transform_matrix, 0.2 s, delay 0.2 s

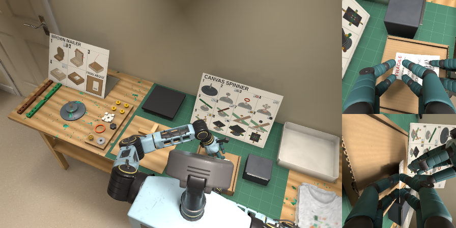R 418 -25 87, 88 7 -47, 47 4 88, 0, tips 18 -4 129, 19 6 130, -19 6 131, -19 -4 130. L 500 -2 104, 15 -47 -87, -96 -26 -2, 12, tips 18 14 131, 19 -14 131, -19 -13 132, -19 14 131. Base. Camera -227 -53 1270, 58 25 -78, 40 -92 0
right matrix: -0.084 0.470 0.879 0.418 0.996 0.038 0.075 -0.025 0.002 0.882 -0.471 0.087; gripper: 0.000; thumb: 0.018 -0.004 0.129; index: 0.019 0.006 0.130; middle: -0.019 0.006 0.131; ring: -0.019 -0.004 0.130
left matrix: 0.219 -0.964 0.148 0.500 -0.841 -0.264 -0.473 -0.002 0.495 -0.021 -0.869 0.104; gripper: 0.012; thumb: 0.018 0.014 0.131; index: 0.019 -0.014 0.131; middle: -0.019 -0.013 0.132; ring: -0.019 0.014 0.131
base: 0.000 0.000 0.000

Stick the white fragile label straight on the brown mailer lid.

right matrix: -0.083 0.483 0.871 0.417 0.997 0.037 0.075 -0.025 0.004 0.875 -0.485 0.082; thumb: 0.018 0.011 0.121; index: 0.019 -0.020 0.113; middle: -0.019 -0.023 0.111; ring: -0.019 0.024 0.111
left matrix: 0.219 -0.964 0.151 0.502 -0.840 -0.265 -0.473 -0.030 0.496 -0.023 -0.868 0.071
